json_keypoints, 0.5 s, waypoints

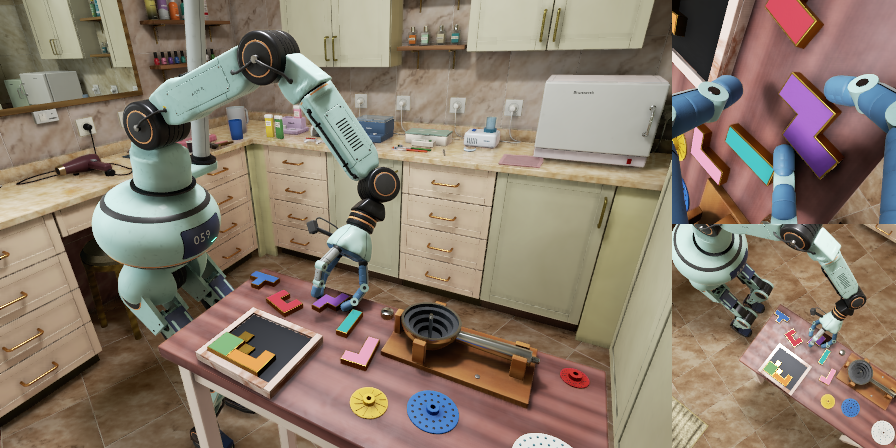R 497 -154 29, -20 -67 -72, 21 69 -69, 64, tips 0 -40 147, 34 20 147, -35 20 147. Base. Camera 798 -749 499, -38 82 -42, 91 40 -4
{"arm": {"points": [520.8, -73.8, 115.0, 488.6, -182.6, 57.8, 505.7, -124.9, -0.4], "thumb": [0.0, -40.1, 146.7], "index": [34.0, 19.9, 147.0], "middle": [-34.6, 20.1, 146.8]}, "base": [0.0, 0.0, 0.000]}

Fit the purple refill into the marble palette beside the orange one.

{"arm": {"points": [520.8, -73.9, 114.1, 489.8, -178.4, 52.5, 504.4, -129.2, 3.0], "thumb": [0.0, -34.1, 146.7], "index": [28.1, 15.9, 147.0], "middle": [-29.6, 17.0, 146.8]}, "base": [-0.1, -0.1, 0.000]}
